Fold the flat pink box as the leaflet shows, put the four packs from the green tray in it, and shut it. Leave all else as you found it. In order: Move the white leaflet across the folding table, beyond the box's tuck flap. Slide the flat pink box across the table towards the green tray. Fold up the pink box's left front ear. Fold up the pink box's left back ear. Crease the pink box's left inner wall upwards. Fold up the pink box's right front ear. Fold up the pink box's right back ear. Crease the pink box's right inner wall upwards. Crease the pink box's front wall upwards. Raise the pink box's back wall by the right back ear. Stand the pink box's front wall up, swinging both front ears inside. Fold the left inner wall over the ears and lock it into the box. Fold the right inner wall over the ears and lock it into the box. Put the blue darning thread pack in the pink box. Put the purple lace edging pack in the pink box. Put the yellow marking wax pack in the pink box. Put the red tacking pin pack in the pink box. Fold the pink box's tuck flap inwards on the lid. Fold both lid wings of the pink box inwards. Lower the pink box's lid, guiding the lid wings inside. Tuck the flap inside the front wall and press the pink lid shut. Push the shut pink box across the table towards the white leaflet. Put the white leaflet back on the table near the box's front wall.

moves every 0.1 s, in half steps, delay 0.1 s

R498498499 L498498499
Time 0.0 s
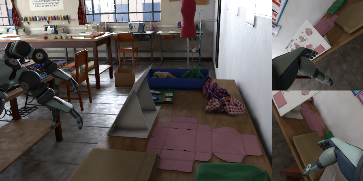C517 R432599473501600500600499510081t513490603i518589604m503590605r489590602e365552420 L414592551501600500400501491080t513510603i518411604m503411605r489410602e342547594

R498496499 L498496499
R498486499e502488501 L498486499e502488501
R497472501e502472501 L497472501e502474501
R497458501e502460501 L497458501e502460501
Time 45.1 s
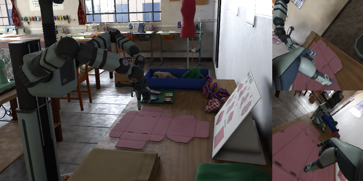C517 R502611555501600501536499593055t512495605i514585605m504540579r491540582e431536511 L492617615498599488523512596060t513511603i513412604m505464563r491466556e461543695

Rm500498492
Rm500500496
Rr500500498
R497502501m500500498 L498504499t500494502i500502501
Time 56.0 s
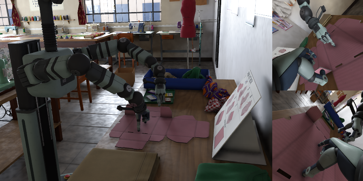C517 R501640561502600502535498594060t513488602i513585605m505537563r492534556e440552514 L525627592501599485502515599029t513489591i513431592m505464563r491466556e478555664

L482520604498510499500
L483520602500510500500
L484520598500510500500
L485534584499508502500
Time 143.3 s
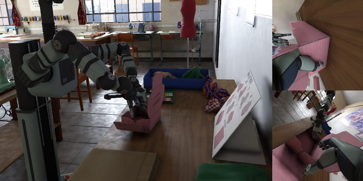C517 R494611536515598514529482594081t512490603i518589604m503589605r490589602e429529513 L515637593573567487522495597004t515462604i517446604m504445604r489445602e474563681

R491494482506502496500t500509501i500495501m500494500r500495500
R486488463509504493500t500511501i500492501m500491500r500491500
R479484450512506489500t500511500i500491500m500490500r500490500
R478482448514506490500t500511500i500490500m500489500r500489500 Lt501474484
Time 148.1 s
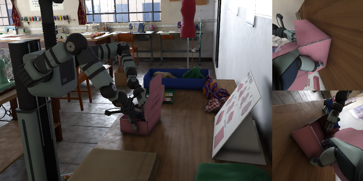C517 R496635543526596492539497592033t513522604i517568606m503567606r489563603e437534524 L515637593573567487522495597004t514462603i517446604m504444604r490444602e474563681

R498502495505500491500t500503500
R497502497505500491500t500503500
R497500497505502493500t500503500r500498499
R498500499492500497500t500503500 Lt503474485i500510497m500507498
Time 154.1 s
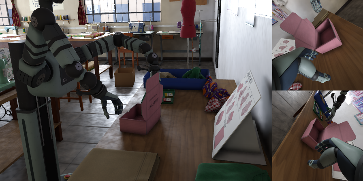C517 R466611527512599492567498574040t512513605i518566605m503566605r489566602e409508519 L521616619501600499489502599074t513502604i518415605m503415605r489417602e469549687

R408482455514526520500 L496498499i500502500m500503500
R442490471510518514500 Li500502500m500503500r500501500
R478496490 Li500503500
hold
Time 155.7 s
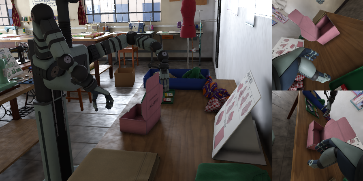C517 R456608540500600499583501555040t513513605i518565605m503565605r489566602e400504541 L534617632501600499498501600070t513502604i518420605m503419605r490419602e488548704

hold
hold
R502498507
hold
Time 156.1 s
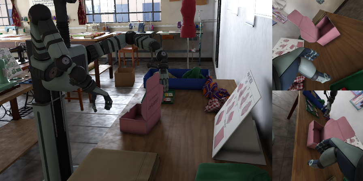C517 R455608539500600500583500556040t513513605i518565605m503565605r489566602e400504540 L533616631502600499498501600070t513502604i518420605m503419605r490419602e488549703

hold
hold
hold
hold
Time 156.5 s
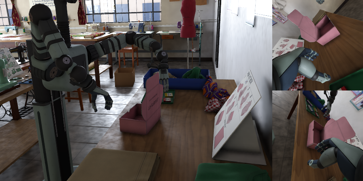C517 R455608539500600500583500556040t513513605i518565605m503565605r489566602e400504540 L533616631502600499498501600070t513502604i518420605m503419605r490419602e488549704

L491500518500472500500t500499500i500501500m500502500r500502500
L484500534500444500500
L479500546498428499500
L480498544498428499500
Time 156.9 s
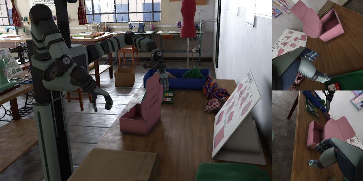C517 R455608539500600500583500556040t513513605i518565605m503565605r489566602e400504540 L532617635502600499473501596068t513501604i518421605m503421605r490420602e485550710

L481502542499430502500
L481502542499430502500
L481502542500428500500
L481500542500428500500e492502510
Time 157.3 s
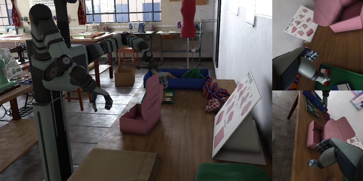C517 R455608539500600500583500556040t513513605i518565605m503565605r489566602e400504540 L528617645502600499429502570067t513501604i518421605m503421605r490420602e478551720

L481502542500428500500e501494496
L480504544499428502500
L483504543499430502500
L481506542501428503500
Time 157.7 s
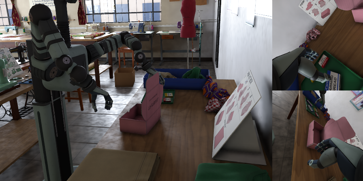C517 R455608539500600500583500556040t513513605i518565605m503565605r489566602e400505540 L524618654502600499404502526067t513501604i518421605m503421605r490420602e477550721

L481512540502428501500e525444435
L481520540500430500500e522432421
L484542534500442500500e524452421
L486562527500458500500e528482427
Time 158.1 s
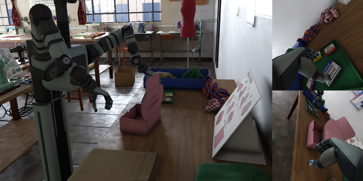C517 R455608539500600500583500556040t513513605i518565605m503565605r489566602e400505540 L521621662502600500403502478067t513501604i518421605m503421605r490420602e481540709

L493552514500476500500e524500451
Le510498478
L497502501
hold
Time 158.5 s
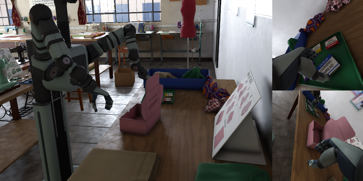C517 R455608539500600500583500556040t513513605i518565605m503565605r489566602e400504540 L520629665502600500407502464067t513501604i518421605m503421605r490420602e485537699

hold
hold
L494526504499504502500
L490552509499506502500
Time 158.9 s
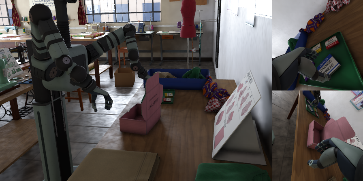C517 R455608539500600500583500556040t513513605i518565605m503565605r489566602e400504540 L520630664502600500407502464067t513501604i518421605m503421605r490420602e485537699

L492558512
L496544505
L497524501
hold
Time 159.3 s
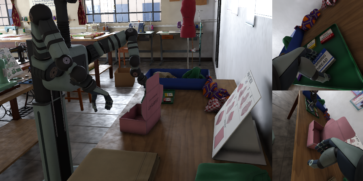C517 R455608539500600500583500556040t513513605i518565605m503565605r489566602e400504540 L519640666501600500406501466067t513501604i518421605m503422604r490420602e488543699

hold
Lm501499501
Lt500496500i500503500m501503501r500502500
Lt500493500i500506500m500506501r500505500
L496502499i500506500r500505500
Lt500493500i500506500r500505500
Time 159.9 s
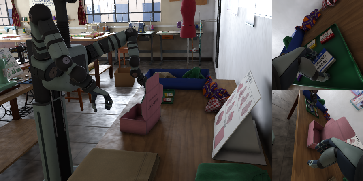C517 R455608539500600500583500556040t513513605i518565605m503565605r489566602e400505540 L519640666502600500406502466061t513498604i518425605m503422605r490424602e488544698

Lt500494500i500506500m500505500r500505500
Lt500494500i500506500m501505500r500505500
Lt500499500i500501500m501505500r500505500
Lm500505500r500501500
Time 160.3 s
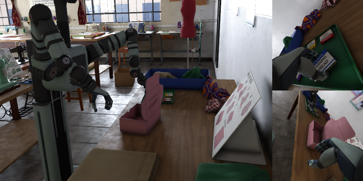C517 R455608539500600500583500556040t513513605i518565605m503565605r489566602e400505540 L519640666502600500406502466053t513494604i518429605m503426605r490429602e488543698

Lm500505500
Lr500499500
L497496503m500505500
L497458501t500498500i500501500m500500501
L499418497500504500500t500492500i500503500r500501500
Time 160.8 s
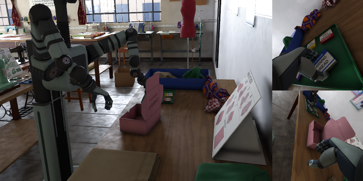C517 R455608539500600500583500556040t513513605i518565605m503565605r489566602e400505540 L519640666501600500406501466053t513495604i518429605m503430605r490429602e488543698

L498402480501522498500t500488500i500506500m500501500e456436527
L498414463500542500500t500486500i500507500m500504499r500502500e456452535
L501442449500558500500t500488500i500508500
L503468444500564500500t500488499m500505499
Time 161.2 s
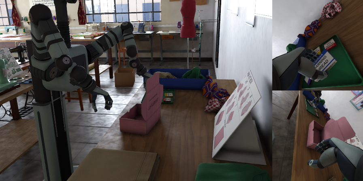C517 R455608539500600500583500556040t513513605i518565605m503565605r489566602e400505541 L519623662501600500402501481050t513492604i518429605m503429605r489429602e480533704

L504486442500568500500r500502500
L504490442500568500500
L501494443501568498500
L502494441501568498500
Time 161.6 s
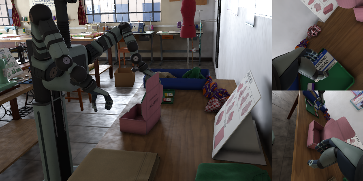C517 R455608539500600500583500556040t513513605i518565605m503565605r489566602e400505540 L520619650501600500404501527050t513492604i518430605m503430605r489429602e477535712

L502494441500568500500
L502496441500568500500
L501496439500568500500
L497496435501568498500e527508467
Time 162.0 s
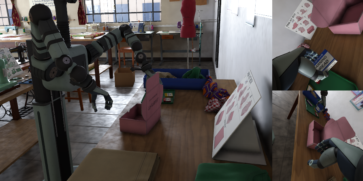C517 R455608539500600500583500556040t513513605i518565605m503565605r489566602e400504540 L520618638501600500428501569050t513492604i518430605m503430605r489429602e478538713

L495496430501568498500
L491496423500568500500
L486496408500564500500
L477496398500558500500
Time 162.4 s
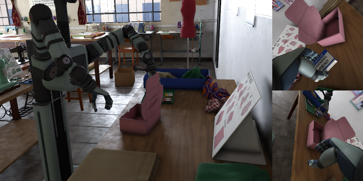C517 R455608539500600500583500556040t513513605i518565605m503565605r489566602e400504540 L520617623501600501469500595050t513492604i518430605m503430605r489429602e484539703

L467498395500544500500
L463498396500528500500
L460498397498518499500
L460498399498514499500e509510414
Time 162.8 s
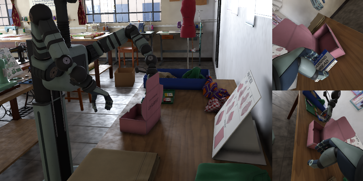C517 R455608539500600500583500556040t513513605i518565605m503565605r489566602e400504540 L514617601501600501501499600050t513492604i518430605m503430605r489429602e490537683

L459498401500512500500e505514415
L461498408500510500500
L472498441
L488500479498502499500
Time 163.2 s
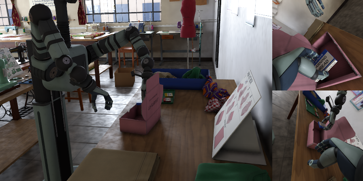C517 R455608539500600500583500556040t513513605i518565605m503565605r489566602e400504541 L506617580501600501510499599050t513492604i518430605m503430605r489429602e490539666

L499498502
hold
hold
hold
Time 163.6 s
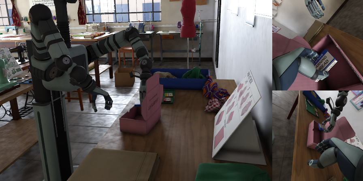C517 R455608539500600500583500556040t513513605i518565605m503565605r489566602e400504541 L505617578502600500511500599050t513492604i518430605m503430605r489429602e490539663

L499498504
hold
hold
hold
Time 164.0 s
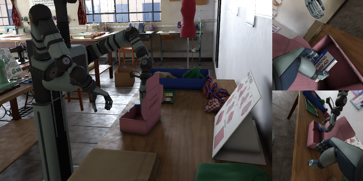C517 R455608539500600500583500556040t513513605i518565605m503565605r489566602e400504540 L505617578502600500511500599050t513492604i518430605m503430605r489429602e490539664

hold
L499536504
L499576504
L501598504
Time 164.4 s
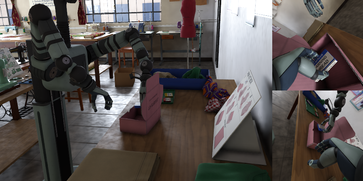C517 R455608539500600500583500556040t513513605i518565605m503565605r489566602e400504540 L505622578502600500511500599050t513492604i518430605m503430605r489429602e491541663

L501592504
L499570504
L497544503
L497518501
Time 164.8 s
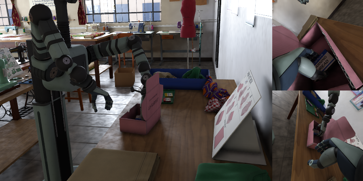C517 R455608539500600500583500556040t513513605i518565605m503565605r489566602e400504540 L505639578501600500511500599050t513492604i518430605m503430605r489429602e493551660

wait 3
Lt500494500i500504500m500502500r500501500
L499496504t500499500i499500500m500501500r500500501
Lt500501500i500499500m500499500r500499500
L499490502
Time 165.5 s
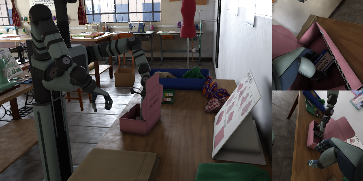C517 R455608539500600500583500556040t513513605i518565605m503565605r489566602e400504540 L505640578502600500511500599051t513493604i518430605m503429605r489429602e494553660

L499454502t500501500i500499500m500499500r500498499
L499412502i500499500m500498500r500498500e491452520
L504392514t500504500i500495500m500495500r500495500e487440531
L508400531500498500500t500506500i500494500m500494500r500494500e485444541
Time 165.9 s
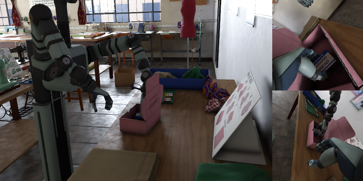C517 R455608539500600500583500556040t513513605i518565605m503565605r489566602e400504540 L505631579502600500511500599054t513495604i518428605m503428605r489428602e493547662

L523432561500494500500t500504500e489460560
L534466589500490500500e496480577
L540488603500488500500e495492585
L539494605500486500500e491496586
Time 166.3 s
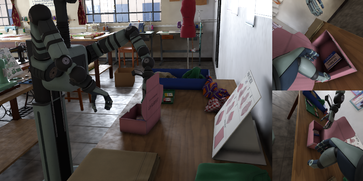C517 R455608539500600500583500556040t513513605i518565605m503565605r489566602e400504540 L510617590502600500507500600065t513500605i518422605m503422605r489422602e490538674

L538496609500482500500e486500586
L535496610500474500500e481502589
L528498612500460500500e474506592
L524498612500446500500
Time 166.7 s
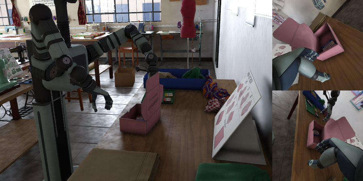C517 R455608539500600500583500556040t513513605i518565605m503565605r489566602e400504540 L518616612502600500494501600065t513500604i518422605m503422605r489422602e488538693

L516500605500438500500
L509500594500434500500
L504502584500432500500
L503502580500432500500
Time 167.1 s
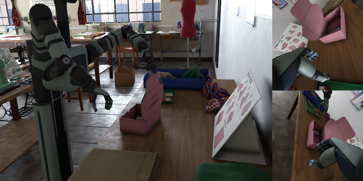C517 R455608539500600500583500556040t513513605i518565605m503565605r489566602e400504540 L522616634502600500453501588065t513500604i518422605m503422605r489422602e480539712

L502502577500432500500
L502500577500432500500e477508530
L500500577499432502500e482506521
L500500577499432502500
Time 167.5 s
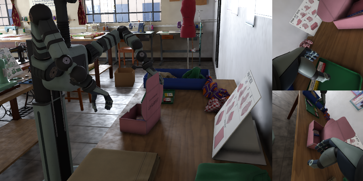C517 R455608539500600500583500556040t513513605i518565605m503565605r489566602e400504540 L523617650502600500417502556065t513500604i518422605m503422605r489422602e473541722

L500502577500432500500
L500502577500432500500
L502500577500432500500
L502502577502430501500
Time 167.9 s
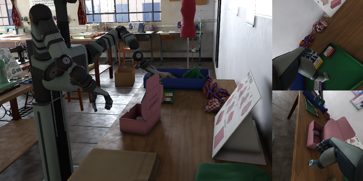C517 R455608539500600500583500556040t513513605i518565605m503565605r489566602e400504540 L523617666502600499401502510065t513500604i518422605m503422605r489422602e470540724

L500502577500430500500
L500504577500432500500e509470467
L500510577500432500500e510460459
L501518575500434500500e516462450
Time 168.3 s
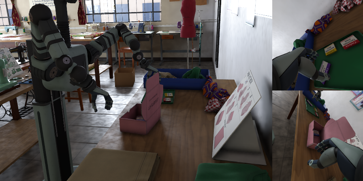C517 R455608539500600500583500556040t513513605i518565605m503565605r489566602e400505540 L524618682502600500407501462065t513500604i518422605m503422605r489422602e471536719

L500544559500446500500e529488453
L499568540500464500500e539516463
L499554521500482500500
L497522508
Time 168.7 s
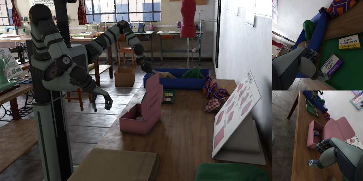C517 R455608539500600500583500556040t513513605i518565605m503565605r489566602e400504540 L524626695502600500428501430065t513500604i518422605m503422605r489422602e476533711

hold
L496496501500500500500
hold
hold
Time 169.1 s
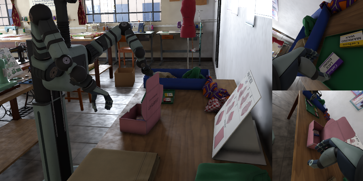C517 R455608539500600500583500556040t513513605i518565605m503565605r489566602e400504540 L524629696502600500430501428065t513500604i518422605m503422605r489422602e478534710

hold
hold
L497498497
hold
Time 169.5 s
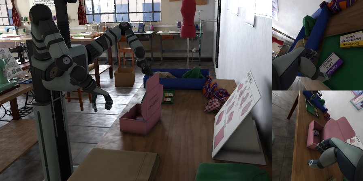C517 R455608539500600500583500556040t513513605i518565605m503565605r489566602e400505540 L524629696502600500430501428065t513500604i518422605m503422605r489422602e478534710

hold
hold
L498528499t500498500i500501500m500502500r500502500
L499552497t500497500m500501500
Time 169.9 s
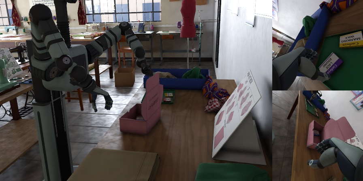C517 R455608539500600500583500556040t513513605i518565605m503565605r489566602e400504540 L524629695502600500430501428065t513500604i518422605m503422605r489422602e478534710

L499556497t500492500i500504500m500502500
L501542498t500499500i499500500m500501500
L498522499i500501500
L497506501
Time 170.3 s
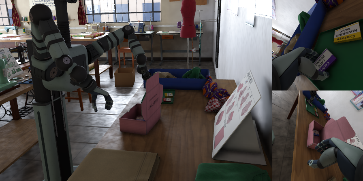C517 R455608539500600500583500556040t513513605i518565605m503565605r489566602e400504540 L525640695502600500430501428058t513495604i517424605m503424605r489423602e483539706

L496504501
hold
Lt500499500i500501500m500502500r500502500
L497502501t500495500i500504500m500505500r500505500
L497500501i500505500r500505500
Lt500495500i500505500m500505501r500505500
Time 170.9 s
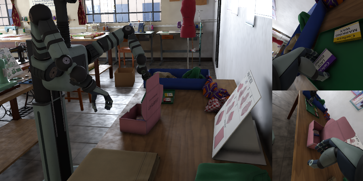C517 R455608539500600500583500556040t513513605i518565605m503565605r489566602e400505540 L525640695502600500430501428058t513496604i518426605m503425605r489426602e483540706

Lt500495500i500505500m500505500r500505500
Lt500495500i500505500m500505500r500505500
Lt499500500i500500499m500505500r500505500
Li500499500m500505500r500501500
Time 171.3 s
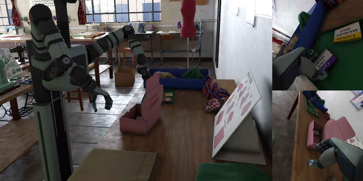C517 R455608539500600500583500556040t513513605i518565605m503565605r489566602e400505540 L525640695502600500430501428048t513492604i518431605m503431605r489432602e483539706

Lt500498500i500501500m501500500
Lt500492500i500504500
L496492499t500488499i500507500m500501500r500501500
L496454499t500487499m500503500
L498412495500504500500i500507500m500504500r500502500
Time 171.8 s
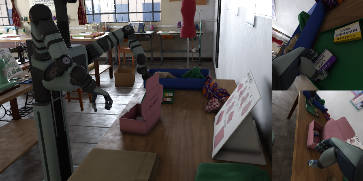C517 R455608539500600500583500556040t513513605i518565605m503565605r489566602e400505540 L524639695502600500430501428046t513491605i518432605m504432605r489432602e483539706

L497400473500524500500t500488499i500508499m500505499e452450528
L495414449500546500500m500504499
L494446432500560500500r500502500
L497472425500568500500
